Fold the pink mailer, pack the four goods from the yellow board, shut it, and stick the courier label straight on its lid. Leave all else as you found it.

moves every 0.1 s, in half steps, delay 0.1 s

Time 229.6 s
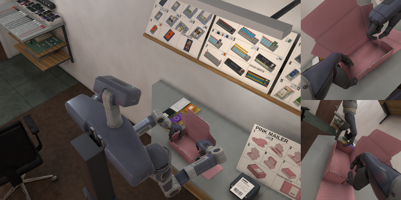C542 R557864531490595529467470589006t517533609i518564609m506543571r490540563l479540557e508839461 L523861557498599486411492456039t515480625i523426625m506426625r490459567l479461559e434842527

R568522422496504500500t498488499m500500503r500500502l500500502 L529498506507580492500t500490498i500504499m500505498r500501498l500500499
R562540425496504500500 L528498509509580491500t500499500i500501500m500501500r500500499l500501500
R557552427497504499500l500500502 L526498508509580491500t500501500i500501500m500501500
R544552438 L523498507509582491500t500502501m500499501l500500501
R521528464497502499500t501499500 L523498507509582491500t500495500i500502500m500502500r500500499l500499500
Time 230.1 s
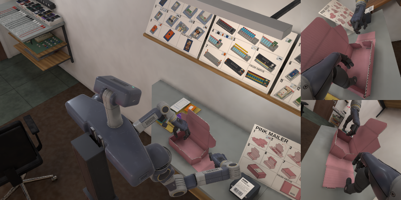C542 R576874509491596527471472591029t515517607i516578608m506544574r491540565l479539559e518836459 L531860560498600498407499537034t515478624i523428625m506428625r490460566l479461559e447838539

R504508489 L523510507509574491500t500499500i500501500m500501500r500501500
R498500501499500498500 L516538506507554492500t500501500r500500501
L509566505505532496500r500500501
L501580502501514497500
L497580499
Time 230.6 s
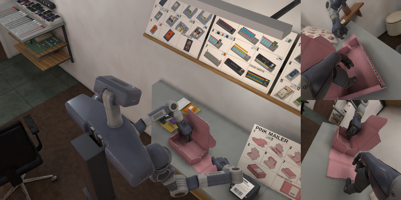C542 R577875508492596526471473592030t516516607i516578608m506544574r491540565l479539559e518836458 L536873562503600503432500573033t515477624i523429625m506429625r490460566l478460559e453834546

L497566497502500499500
L497546497
L495532498
hold
hold
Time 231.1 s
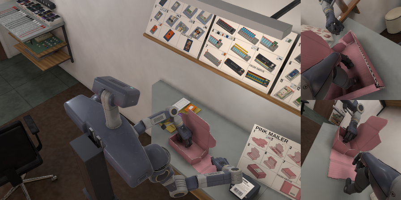C542 R576875508492596526471473592030t516516607i516578608m506544574r491540565l479539559e518836459 L536880561504600504432500573033t516478624i523430625m506429625r490460566l478460559e453834545

Lt500496500i500500501m500502500r500500499
Lt500491499i500502500m500504499r500500497l501500498
R499498503 Lt500487498i499504500m500505499
R474486525501498502500 Lt500488498r500500497l501500497
R441470558503496503500 Lt500490499m500501500r500500497
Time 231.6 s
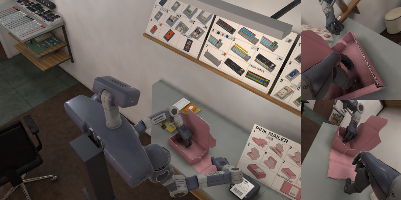C542 R574874510491596526471472591030t516516607i516578608m506544574r491540565l479539559e517837459 L536880562504600504432500573031t516478624i524430625m506434624r490460563l479460557e453834545

R422462578505496502500 Lt500492499i500503500m500499500r500500497l500500498
R416462581505496502500 Lt500494499i500502500m500497500r500500497l500500498
R430504568505496502500 Lt499496499i500502500l500500498
R453558551505494502500 Lt499497500i500501500m500498501r500499499l500499499
R466562546506484504500e498498514 L495532498t499496500i500502500
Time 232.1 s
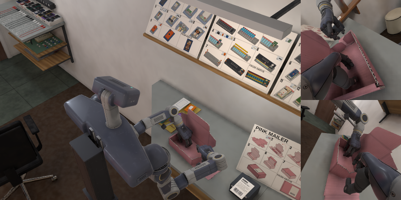C542 R555873529489595530467468589030t516516607i516578608m506544574r491540565l479539559e506840457 L536880562505600503432501573032t516477624i524429625m506431624r490460560l479460554e453834545

R467532553509472505500e519488535 Lt500491499i499504500m500501500
R456508553511464506500 Lm500502499r499499499l500500499
R444502541512462508500 Lr499499498l500499498
R440502523512472508500t500500499
R442502507512488508500 Lt500492499r500499498
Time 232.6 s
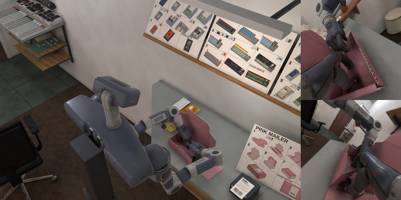C542 R541877540474590534445457572030t516516607i516578608m506544574r491540565l479539559e510837464 L536880562504600503432501573031t516477624i524430625m506433624r490458558l478459552e453834545

R459502501507498506500t500501499 Li500503500m500499500
R485502500 Lt500493499
hold
Lr500500501l500501501
R528500498497504497500t500499500 Lt499492499m500501500
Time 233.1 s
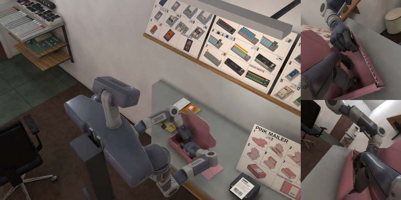C542 R535877540471589536446454570029t516517607i516578608m506544574r491540565l479539559e507839462 L536880562504600503432501573032t516478624i524430625m506432624r490458557l478459552e453834545

R561498494490510493500
R572478484488520492500 Lr500499499l501500499
R564450472488528492500
R564442453489528494500 Lt499493499i499503500
R569448435491524495500 Lm500499500
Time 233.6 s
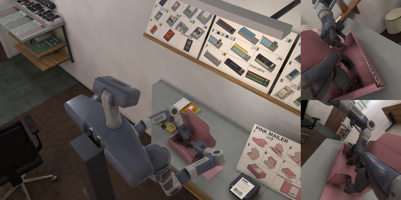C542 R551870535482593532456463582030t516516607i516578608m506544574r491540565l479539559e510838463 L536880562504600503432501573031t516477624i524430625m506433624r490457557l479459552e453834545

R578472422492518497500 Lr500501501l500500501
R583500413492514497500 Lt500494500
R578534415492514497500 Lt500493499
R566566423492514497500 Lt500492499m500501500
R541558450493510499500
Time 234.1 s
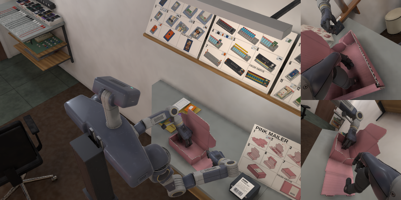C542 R574872510491596527471471591030t516516607i516578608m506544574r491540565l479539559e517837459 L536880562504600503432501573031t516478624i524430625m506432624r490458558l478459553e453834545

R516524482 Lr500499499
Lt500493499
R500500504499500498500 Lm500499500
R500502504 Lt499494500i500502500r500501501
R499526503 Lt499495500
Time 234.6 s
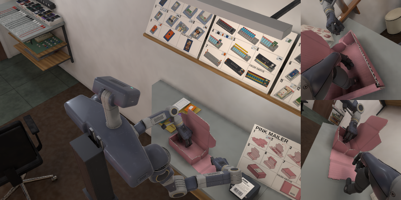C542 R576875508492596526472473592030t516516607i516578608m506544574r491540565l479539559e517837458 L536880562504600503432501573031t516478624i524430625m506432624r490458558l478459553e453834545

R500556504 Lt499494499l500500501
R500550504
R499520503 Lr500500501
R498508501 Lt499492499i499503500
Lt500490499i499504500m500502500r500499499l501500499
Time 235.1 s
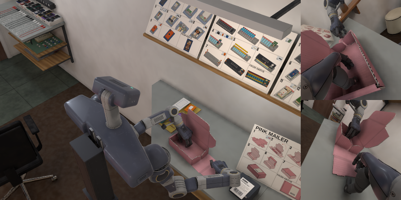C542 R576883508492596526472473592029t516517607i516578608m506544574r491540565l479539559e517837458 L536880562505600503432501573032t516478624i524430625m506432624r490458559l478459554e453834545

R493506510 Lt500489499r500499498l501499498
R486506522
R486506522 Lt500491499m500499500r499499498l500499498
R491508513 Lt500494499i500502500l500500499
Rt501501500 Lt500495499m500498500r500500501l500501501
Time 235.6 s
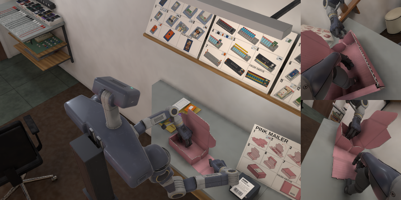C542 R574883510493596526472474592031t515515607i516578608m506544574r491540565l479539559e516837458 L536880561504600504432500573031t516478624i523431625m506433624r490457557l478458551e453834545

Lt500495499r500501502l500501502
R493500510505498502500t502501500 Li500500501m500498501r500502503l501501503
R493490508511498504500t502502500 Lt500493499i500501500m500500501
R493478510512500503500 Lt500490499i500502500m500501500r500500501l501500500
R492468510513500500500t502504499 Lm500502499r500499498l500499499
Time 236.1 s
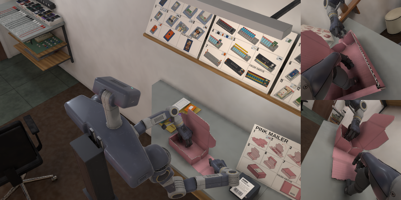C542 R574880510492595531472468591032t515513608i516578608m506544574r491540565l479539559e516837458 L537880561504600503432500573032t516479624i524431625m506432625r490459560l479459554e453834545

R486464517510500498500t502504498 Ll500499498
R481464524505500496500t502505498 Lr500499498
R477466531500500496500t502505498 Lt500491499
R473472537497500495500t502505498
R472482539497500495500t502504498
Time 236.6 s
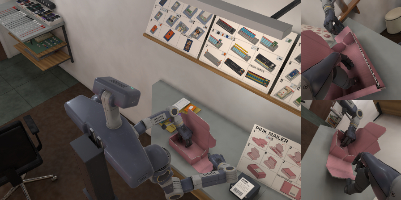C542 R571870515497594534471467590028t516517606i516578608m506544574r491540565l479539559e511839457 L536880561504600504432500573031t516478624i524430625m506433624r490457557l478458552e453834545

R473490541499500494500t502503499i500499500 Lt500492499m500499500
R480504529500500496500t500502500i500498499 Lt499493499i499502500
R492518512499500498500t500508499i502491497m500500498r499500498l500500498 Lr500501501l500501501
R499526503497500499500t500514497i502485494m500500497r500500497
R500528500499500498500t501519495i504480492m500500497r500500497l501500497 Lt500492499i500504500m500501500
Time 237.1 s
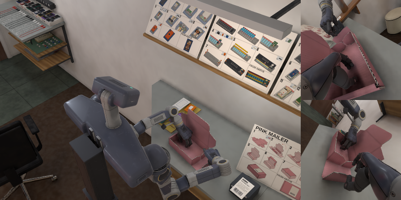C542 R567869519501595532469470590012t518530603i517569605m506544572r490540564l479540558e508840456 L536880562505600503432501573031t515477624i523429625m506432624r490458558l478459553e453834545

R502522499t501514496i503485495m500500497r500500497 Lt500491499r500499499l500499499
R503512497t501509499i501491499m500500497r500500497l501501498
R503502497t501504501i500497502m500500497r500500497l500500498 Lr500499498
R503500497502500499500m500500497r500500497l500500498 Lt500493499i500503500
R503502497t501504499i501495499m500500497l500500498 Lt500494499m500499500
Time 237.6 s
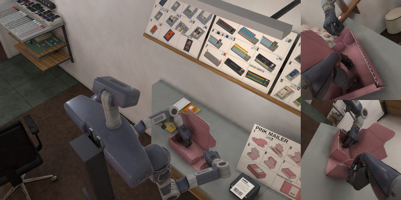C542 R567872518502594533469469590000t518540603i519559604m506544568r490540560l479540555e508840455 L536880562505600503432501573031t516477624i524429625m506433624r490457557l478458552e453834545

R503502497t500502499m500500497r500501497l500501498 Lt499495500i500502500r500501501l501501501
R503502497503500501500t500504499i500493498m500500497l500501498 Lm500498501r500501502l501501502
R501502497l500501498 Lt499494499m500500501r500501503
R500502496t502509496i502490495m500501498r499501499 Li499503500r500500501
R502502495500500500500t502511495i502489494r499502499l500501499 Li499502500
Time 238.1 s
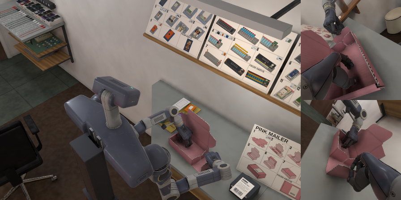C542 R568871516502594535469468589000t517540603i519557605m506544564r490541557l478541552e508840455 L536880562504600504432500573032t516478624i524430625m506432625r490458559l479459554e453834545

R502500495t504517490i504483489
R500500496502500499500t504518489i503483487
Rt505520488i504480486 Li500502500
Ri505480485
hold
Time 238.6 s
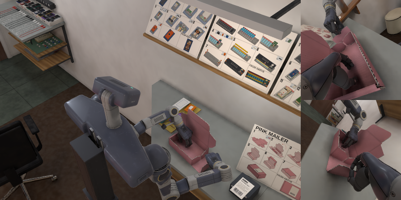C542 R569871515502593536468467589000t516541604i519557607m506545563r490543556l478542551e508840455 L536880562504600503432501573032t516478624i524430625m506432625r490458559l479459554e453834545

Rt505520486 Lt500493499
R492482512496502500500i505479483
R483456525486502498500 Lm500500499l500500499
R472444539475502494500e495496518 Lt500492499i499503500
R464450552467504491500 Lt500491499m500501499r499499499
R457462560462506489500 Lt500489499i499504500m500502500r499499498l500499499
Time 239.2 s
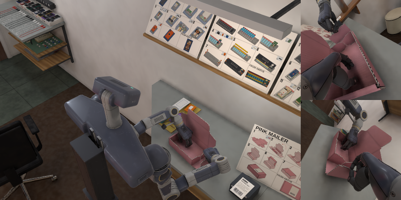C542 R564863521506597522468481593000t516541605i519557607m506545563r490543556l478542551e507839458 L536880562504600503432500573032t516478624i524430625m506432624r490458559l478459553e453834545

R455474565459508488500t506518488i505481484 Lt500486498i499505500m500503500
R469484547472506491500t503509496i502490494 Lt500487498m500502500r500499498l500499499
R488492521489504496500t501500500i501500500 Lt500490499i500504500m500499500l500500499
R498494505t501498500i500502500 Lt500497500i500503500
Rt500500499i499500500 Lt500502501i500501501m500497501r500501500l501500500
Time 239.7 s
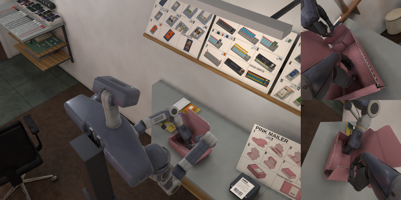C542 R557857530514599498472506596000t516540605i520557607m506545563r490543556l478542551e509837464 L537880561505600502432502573022t515470623i524431624m506434624r490457556l478458551e453834545

R500496500t500499500i499502500 Lt500504501i500500501m500497501r500501502l501501502
R501496502t500497500i499502500m500499503r500499502l500499502 Lr500501503l501501503
R501496502t501490502i499508500m500499507r500499504 Lt500505501i500499500r500501504
R500496500t501493502i499502500m500498507r500497505l501498505 Li500498501m500499500r500501503l500501503
R503486497t501491501i499507500m500500506r500499506l500499503 L491530500502500504500r500501503
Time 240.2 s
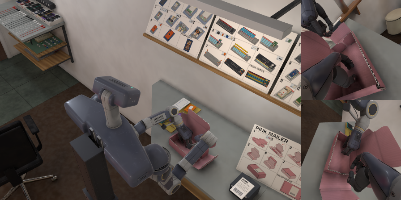C542 R557856530514599498472506596004t516534606i518562607m506543568r490542559l478541553e509837464 L537880561505600502432502573024t516470623i524431624m506431625r490458560l479460554e453834545

R506470495t501497500i500502500m500500505r500500504 L491530500t500506502l501501502
R509460491t500492501i499507500m500500502r500500504l501499503 Lr500501502l501500502
R508460490t500494500m500500502r500500502
R506472493r500500502l501499503 Lr500500502
Rr500500501 Ll500500501
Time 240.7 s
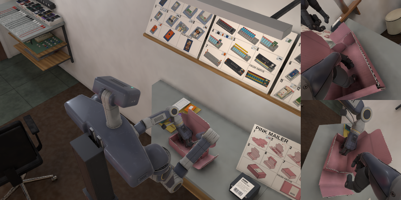C542 R559847528514599498472505596017t517524607i517569608m506543573r490540565l479539558e512835467 L537880561505600502432502573024t515470623i524432625m506430625r490460563l479460557e453834545

Lm500499500
hold
hold
Rt500499502i499502503
Rt501493511i498511513
Rt502480517i498524517
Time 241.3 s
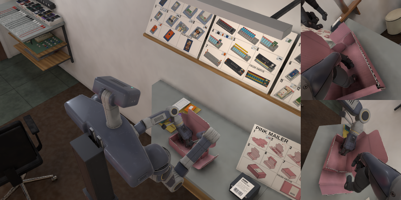C542 R559846528514599498472506596022t517522610i516574613m506543574r490540566l479539559e512835467 L537880561505600502432502573025t515470623i524432625m506429625r490459564l479460558e453834545

Rt499470514i499530511
Rt499474506i501519503
Rt498484500i501511499
Rt498493499
hold
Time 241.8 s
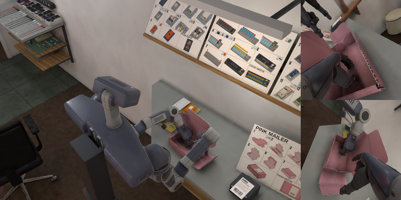C542 R559846528514599498472506596070t516489623i515606624m506543574r490540566l479539559e512835467 L537880561505600502432502573025t515470623i524432625m506429625r490459564l479460558e453834545

hold
R513502481510506502500t500502501i500497501
R524504458519512507500t500504501i500496501
R529506449523514511500t500505501i500496501
R530506451525514511500t500508502i500493502
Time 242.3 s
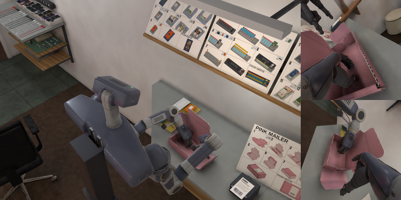C542 R562847522510599507478496597068t515490624i515602625m506543574r490540566l479539559e511837464 L537880561505600502432502573024t516470623i524432625m506429625r490459564l479460558e453834545

R528506452524514509500t500521503i500480503m500500498r500500498l500501499
R526506452522514510500t500503500i500494500m500500501r500499500l500500501
R525510455520514510500r500500501l500500501
R524514458519512509500t500493498i500505498r500500501
R522518461519510507500t500500499i500500499
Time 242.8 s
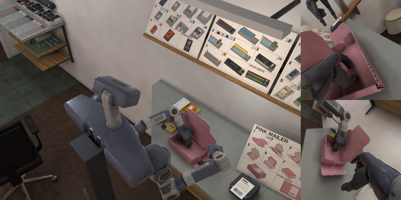C542 R570849508503596529493471595056t515498625i515593625m506543575r490540566l479539560e507840456 L537880561505600502432502573024t515470623i524432625m506429625r490459564l479460558e453834545

R518520467517510508500t500504500i500496500
R513528476511508506500
R510534484509506505500t500504500i500495500
R505542491505504502500t500504500
R499548498503502501500t500507500i500495500
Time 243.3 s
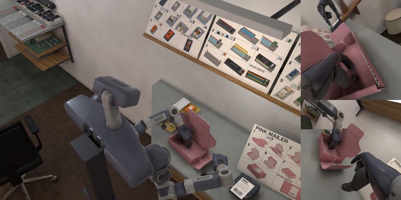C542 R573857502501592540501460592047t515503625i515587625m506543575r490540566l479539560e504841452 L537880561505600502432502573025t515470623i524432625m506429625r490459564l479460558e453834545

R496552506t500504500i500496500
R492550515503500501500t500504500
R479528532511500499500t500503500
R466506546517498499500t500501500i500498500
R461492553522496499500t500508500i500490500m500500498r500500499l500500499
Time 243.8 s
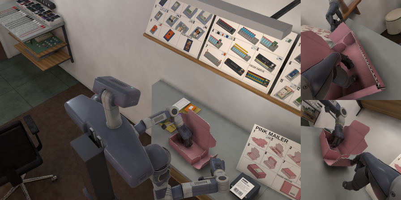C542 R569866508500588547501453588039t515509625i515583625m506543575r490540566l479539560e498842448 L537880561505600502432502573025t515470623i524432625m506429625r490459564l479460558e453834545

R462484555526492499500t500517498i501482498m500500497r500500497l501500497
R463486557527488501500t500501500i500503500m500501500r500500501l501500500
R468494555525486502500i500511501m500500501r500500501l500500501
R481498535516490501500i499517501
Rt500496500i500510500
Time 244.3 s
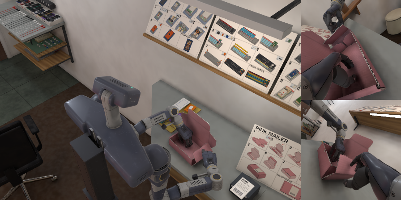C542 R560863522494576565494435576036t515512625i515583626m506543574r490540566l479539560e496842447 L537880561505600502432502573025t515470623i524432625m506429625r490459564l479460558e453834545

Ri500506500
Ri500503500
R499502507500498500500i500501500
R489508529503482501500i500499500
R480514551504464500500t500504500
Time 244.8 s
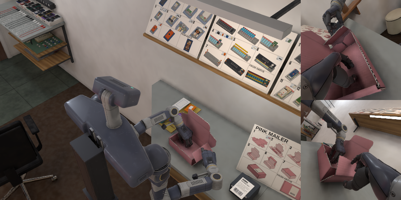C542 R559863525490575566490434574040t515511624i515588625m506543574r490540566l478539560e499842449 L537880561505600503432502573025t515470623i524432625m506429625r490459564l479460558e453834545

R483518554495456498500i501496500e563482565
R490518544484456494500t500499500i501500500
R495510527478468490500t500506500i500493500m500500499r500500499l501500499
R500502509474484488500m500500498r500500498
R502500504474492486500i500493500l500501498
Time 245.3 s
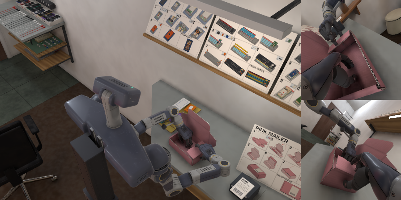C542 R556867533476584549462446575035t515514625i515584625m506543573r490540565l479539559e512837462 L537880561505600502432502573025t516470623i524432625m506429625r490459564l479460558e453834545

R500500504475492485500t501506499i501493500m500500498
R500500504475490485500t501506499i501493500r500501499
R500502504474492486500t500507499i500493499
R499502503474492486500t500507499i500493499
R499500503475492485500t500507499i501492499
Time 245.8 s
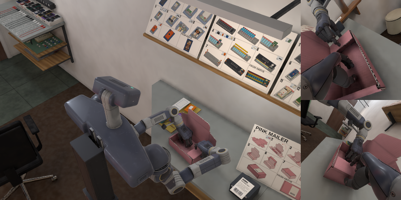C542 R556867533486596525450471581026t515520624i515578625m506543571r490541564l478540558e515836464 L537880561505600502432502573025t515470623i524432625m506429625r490459564l479460558e453834545

R500502504475490485500t500508499i501492499r500500499l501500499
R500502504475490485500t500509499i501491499m500500499
R500502504475492485500t500510499i501491499
R500504504476492487500t500511498i501490499m500500499r500500499l500500499
R499512503485494492500t500506499i500495500m500500499
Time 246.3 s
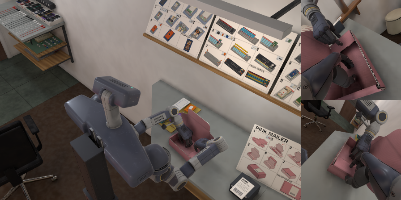C542 R556868532498600502440497580014t516527623i516569624m506543570r490541563l479540556e518833468 L537880561505600502432502573025t515470623i524432625m506429625r490459564l479460558e453834545

R500520500
R502526499t499503500i500497500
R502528499t500503500
R502520499t500504500i500497500
R501512497m500500501
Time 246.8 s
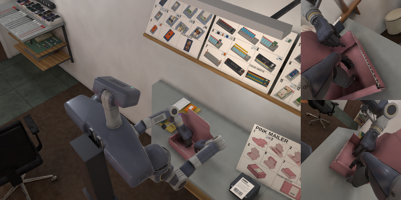C542 R557873532500600500440500580009t516531623i516567625m506543569r490541562l479540556e518833468 L537880561505600502432502573024t515470623i524432625m506429625r490459564l479460558e453834545

R501508497t500504499i500495499
R501510497t500506499i500493499
R503510497t500507498i501492498m500500501
R503512497t500508498i501492498
Rt501510498i502490498
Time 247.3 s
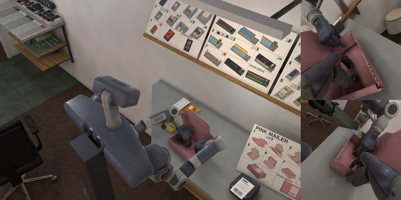C542 R557873532500600500439500580007t516532623i516565624m506544569r490541562l479540556e518833468 L537880561505600502432502573024t515470623i524431625m506429625r490459564l479460558e453834545

R504514494t501511497m500500501
Rt501512497i502489497
Rt501513496i501487496m500499500r500500499
Rt501514496i501485496l500500499
Rt501515495i502485495
